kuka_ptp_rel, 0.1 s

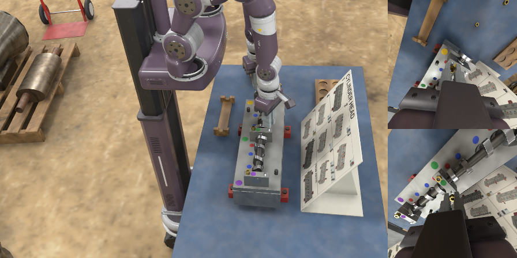R joints 12 20 37 117 1 6 -164, 325 -243 208, 0 0 -100, 49 87 0, 12. L joints -48 28 29 111 -1 12 163, 274 -47 209, 0 0 -100, 92 40 0, 12. Torso joints 888. Base. Camera 386 -1273 1196, -22 69 -69, 98 19 -12

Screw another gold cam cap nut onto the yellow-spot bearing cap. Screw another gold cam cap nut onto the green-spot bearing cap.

R: PTP_REL {A1 -0.06, A2 0.26, A3 0.14, A4 -0.16, A5 0.00, A6 -0.23, A7 0.06}
R: GRIP(0.3)
L: PTP_REL {A1 -0.06, A2 0.33, A3 0.11, A4 -0.23, A5 -0.01, A6 -0.21, A7 0.07}
L: GRIP(0.3)
